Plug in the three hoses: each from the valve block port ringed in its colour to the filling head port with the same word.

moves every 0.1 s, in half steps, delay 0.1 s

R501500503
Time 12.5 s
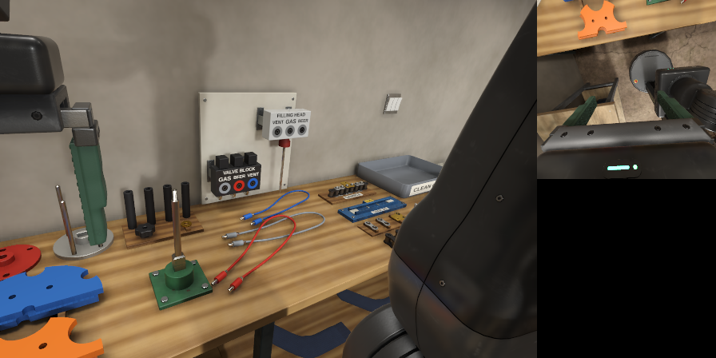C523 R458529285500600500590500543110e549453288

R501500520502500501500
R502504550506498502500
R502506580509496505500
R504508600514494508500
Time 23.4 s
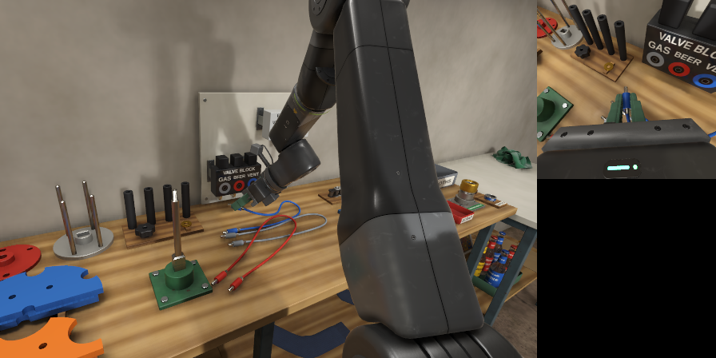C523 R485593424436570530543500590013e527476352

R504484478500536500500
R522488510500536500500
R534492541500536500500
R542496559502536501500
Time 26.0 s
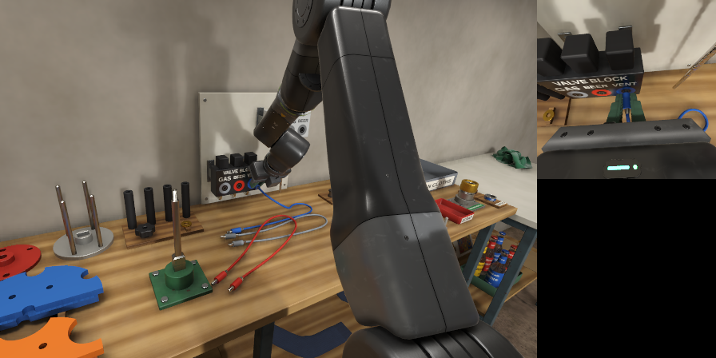C523 R497590455464571560586500551013e522480356

R480498531
R478498536
R482498531
R482498531
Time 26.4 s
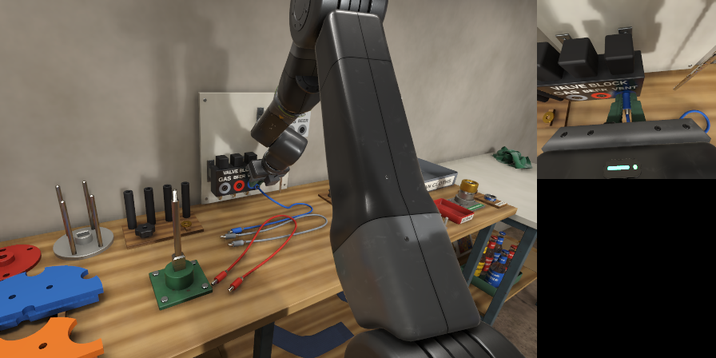C523 R497590456465573559586501551013e521481357

hold
R483498528
R488498519
R493498512
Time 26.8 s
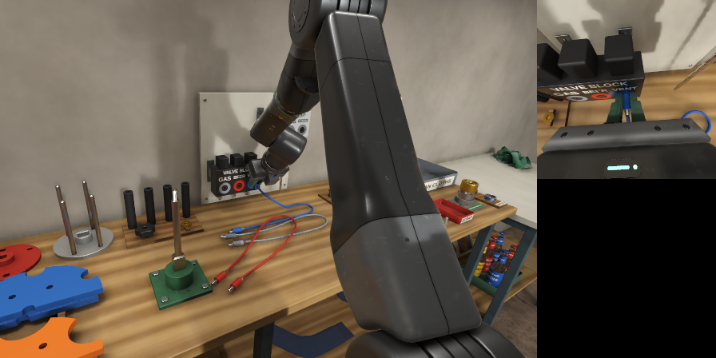C523 R496590457465573559586501551013e521482357

R496498505
R497498501
R498498499
hold
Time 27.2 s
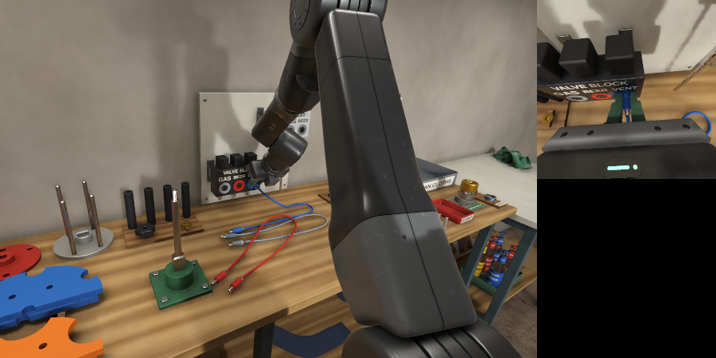C523 R496590457464571561586500551013e522480356

hold
R500498496
R502498494
R503498493
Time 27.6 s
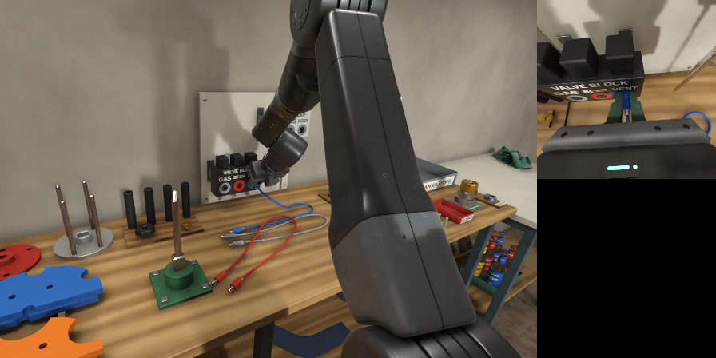C523 R496590457464571561586500551013e522480356

hold
hold
R501498496
R501498496500500500500
hold
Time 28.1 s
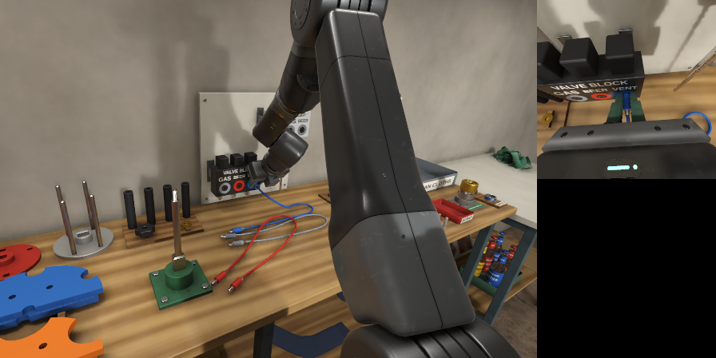C523 R496590457464570561586500551013e522480356

hold
R501498498
hold
hold
hold
R501498498500500500517
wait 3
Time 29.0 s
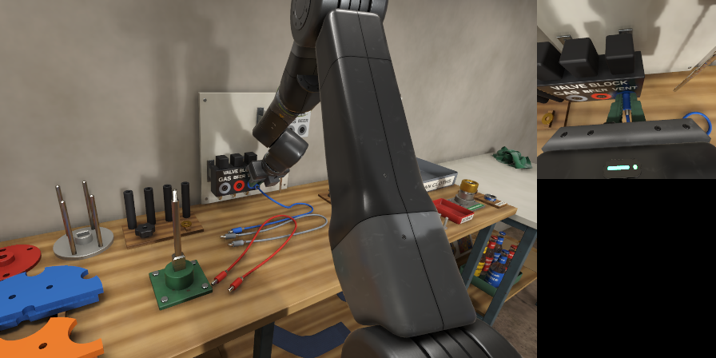C523 R496590457464570561586500551013e522480356

hold
hold
R501494492
R504476467
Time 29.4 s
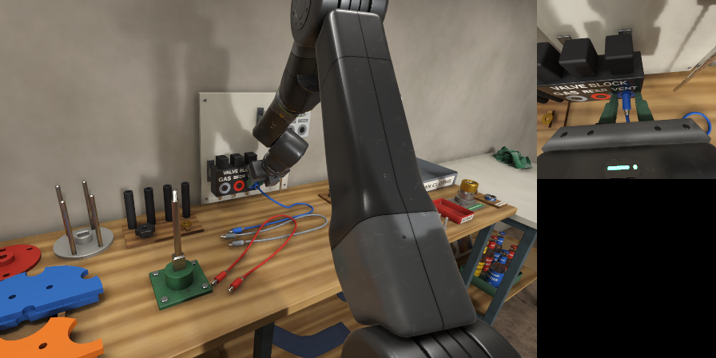C523 R496590457464570561586500551030e522480356

R506462445500498500500
R500464434499484497500
R493480433497470497500
R489492440495464496500
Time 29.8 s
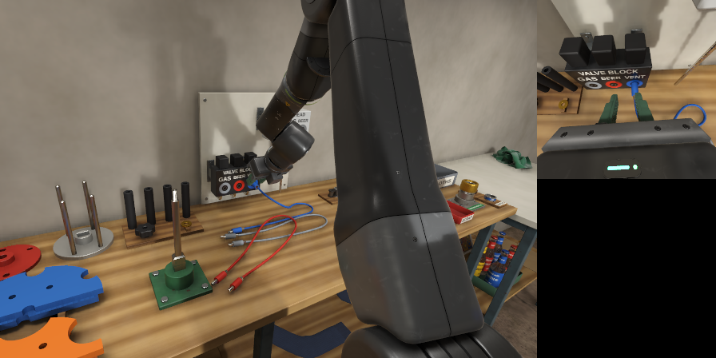C523 R497584445460571558582499557030e524474348

R487496446495462496500
R488498448495462496500
R490500449495462496500
R489502451495460496500
